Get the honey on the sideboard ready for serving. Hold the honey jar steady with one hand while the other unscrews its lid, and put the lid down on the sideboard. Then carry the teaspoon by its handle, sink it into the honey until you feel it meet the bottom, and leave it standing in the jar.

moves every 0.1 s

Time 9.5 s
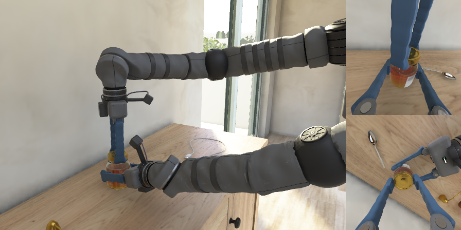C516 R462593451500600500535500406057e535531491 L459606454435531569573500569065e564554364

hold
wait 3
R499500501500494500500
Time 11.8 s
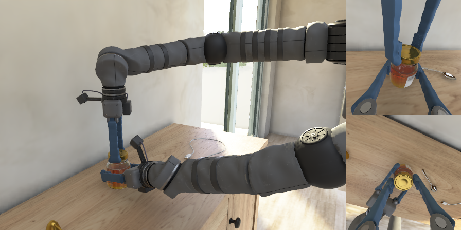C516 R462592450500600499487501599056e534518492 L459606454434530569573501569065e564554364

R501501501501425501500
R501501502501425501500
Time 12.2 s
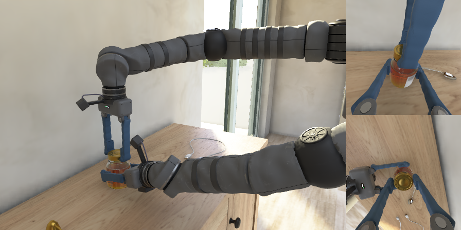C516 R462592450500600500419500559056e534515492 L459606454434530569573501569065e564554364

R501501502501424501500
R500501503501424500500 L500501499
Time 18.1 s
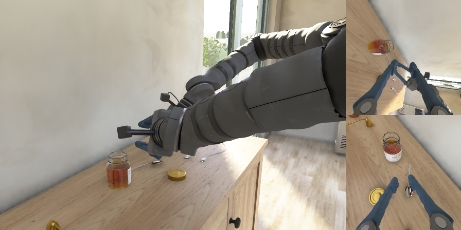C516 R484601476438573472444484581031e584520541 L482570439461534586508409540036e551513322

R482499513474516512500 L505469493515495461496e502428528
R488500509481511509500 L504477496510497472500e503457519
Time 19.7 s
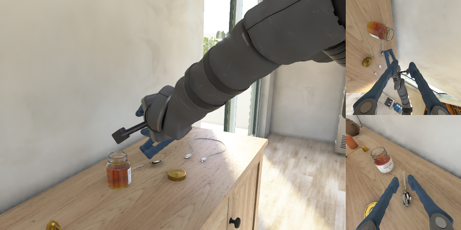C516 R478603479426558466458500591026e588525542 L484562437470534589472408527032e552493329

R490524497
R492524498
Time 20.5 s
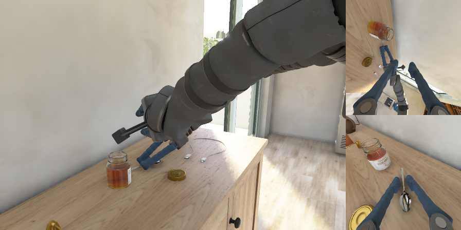C516 R475612478425557466459500591020e587536539 L484562437470534589472408527032e552493329

hold
hold
R500503500500500500490
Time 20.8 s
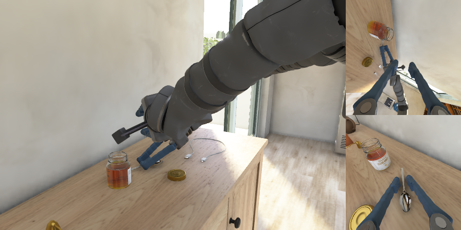C516 R475612478425557466459500591020e587536539 L484562437470534589472408527032e552493329

R500503500500500500490
R500503500500500500490
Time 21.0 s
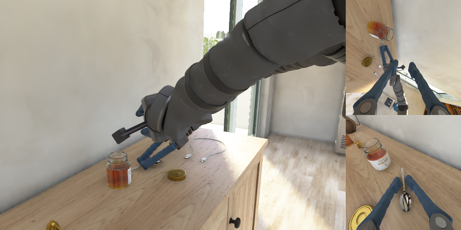C516 R475612478425557466459500591017e587536539 L484562437470534589472408527032e552493329

R500503500500500499491
R499502502500500499491
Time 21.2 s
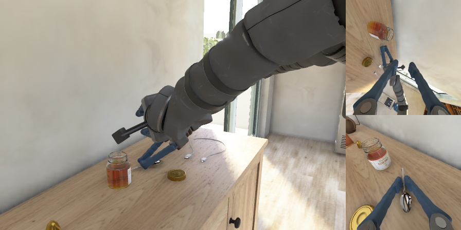C516 R476612478425557466459500591007e587536539 L484562437470534589472408527032e552493329

hold
R500502501500500500500
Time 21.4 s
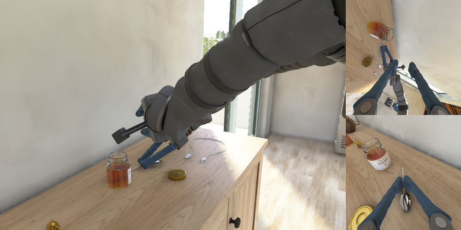C516 R475612478425557466459500591004e587536539 L484562437470534589472408527032e552493329

hold
hold
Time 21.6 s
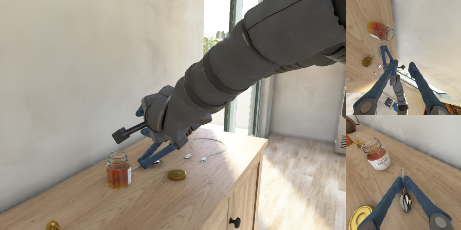C516 R475612478425557466459500591004e587536539 L484562437470534589472408527032e552493329

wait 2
R500496500
R501489500e503495502
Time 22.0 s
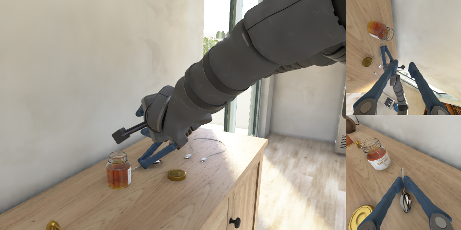C516 R475612478425557466459500591004e587536539 L484562437470534589472408527032e552493329

R501475499499498499500e503484506
R503464496497496499500e502473508
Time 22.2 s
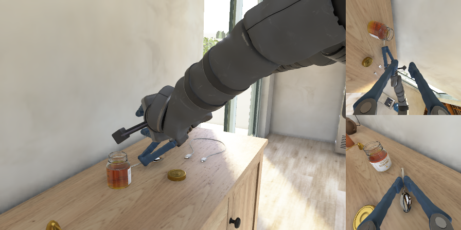C516 R476608478425557465458501591004e588535540 L484562437470534589472408527032e552493329

R503463495495494498500e500468508 L500500501
R504469493494493498500 L500501502
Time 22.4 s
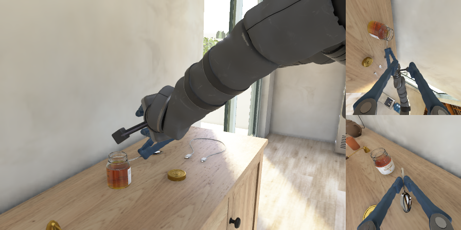C516 R476603477427557463456502590004e588530541 L483562437470534589472408527032e552493329

R504475494494493498500 L500501504
R504479495494493498500 L499501504e499505500
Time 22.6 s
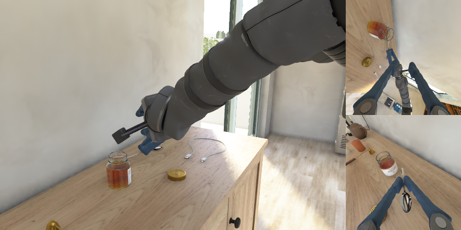C516 R477598476430556457452507587004e588526542 L484562438470534589472408527032e552493330

R504480495494494498500 L499501504
R504480495494494498500 L498501503
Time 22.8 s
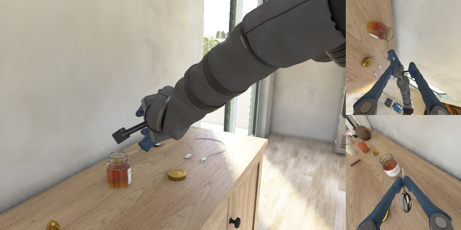C516 R477595476432556453449510586004e588523542 L483562438470535589472408527032e551494330

R505478493494493497500 L498502505
R506475491492491497500 L497503509
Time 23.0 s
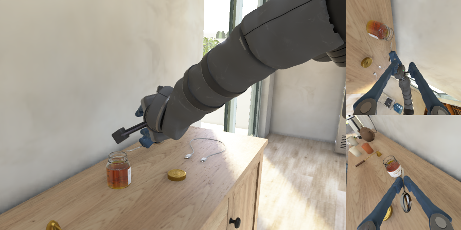C516 R478593475433556450447512584004e588521543 L483563439470534589473408527032e551495330

R507471489491489496500 L496505513e498511509
R507469487489487497500 L496506515e497511511
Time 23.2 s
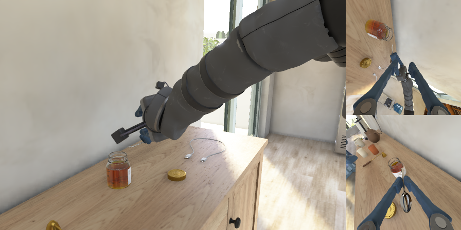C516 R479589474437555445443517581004e589520543 L482563441471534589472408527032e551496332

R508464486488486496500 L495507518e497514514
R510457484485483495500 L493508522e497516519
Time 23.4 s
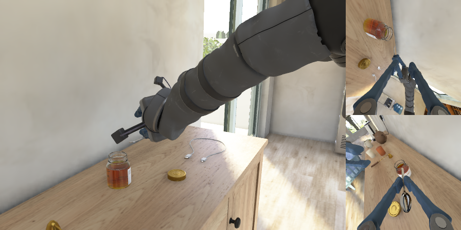C516 R480584472443552437438523575004e589520543 L482564443471534589472408527032e550498334

R511454484485482495500 L492509524e497519520
R509459486486484496500 L494509521
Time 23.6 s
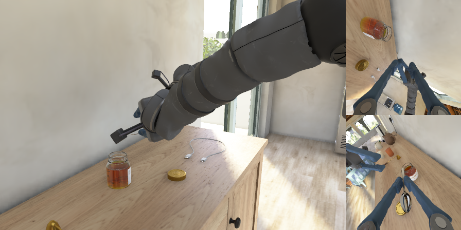C516 R482575469452548426431532565004e589519543 L480566448471534589472408527032e550501337

R507471490490489497500 L495506515
R504484494
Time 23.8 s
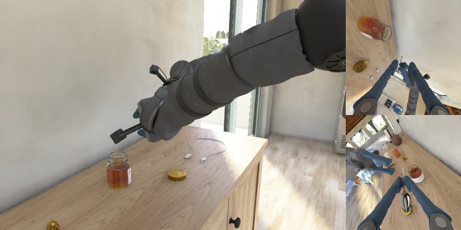C516 R483570467458544421428537559004e588520543 L480567450471534589472408527032e550503340

hold
R500498499499499500500
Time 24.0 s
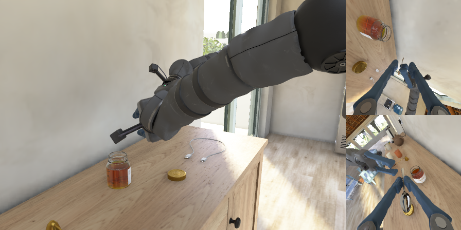C516 R483569467459543420427538557004e588520542 L480567451471534589472408527032e550504341

hold
hold
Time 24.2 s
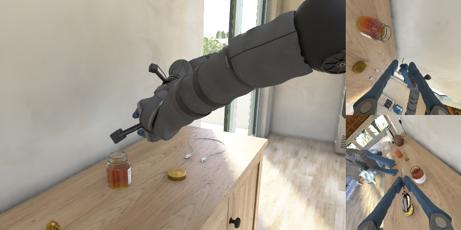C516 R483569467459543419427538557004e587520542 L479567451470534589472408527032e550504341

hold
L500501502
L499502505500500500496e500508502
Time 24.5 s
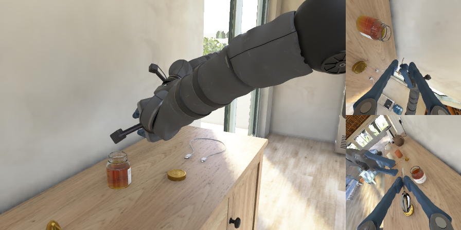C516 R483569467459543419427538557004e587520542 L479567451470534589472408527032e550504341

L497505510e499513507
L495508515500500501493e500518512
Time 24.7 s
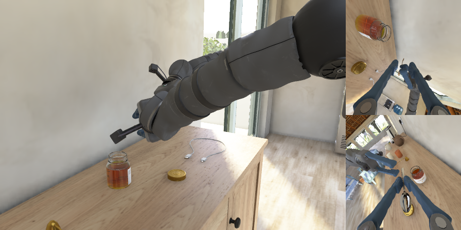C516 R483569467459543419427538557004e587520542 L479568452471534589473408527032e550505341

L494509519e500519517
L494509520500500501492e501520518
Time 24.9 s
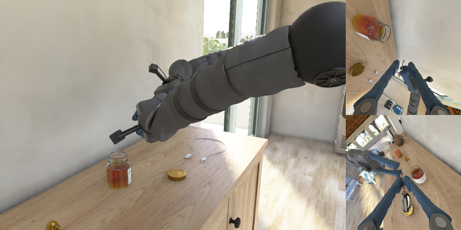C516 R483569467459543419427538557004e587520542 L478569455471534589473407527025e550508344

L495508516e501516515
L496506511e501512510
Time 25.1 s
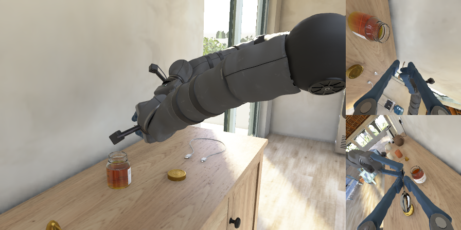C516 R483569467459543420427538557004e587520542 L477571458471534589473407527024e550511347

Le501507505
L499501503500499500476
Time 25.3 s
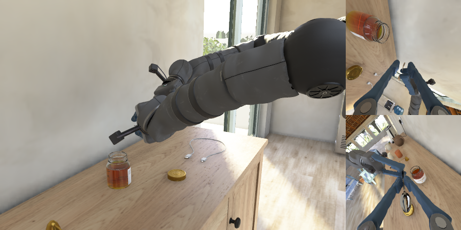C516 R483569467459543419427538557004e587520542 L477571459470534589473407527019e550513348

hold
hold
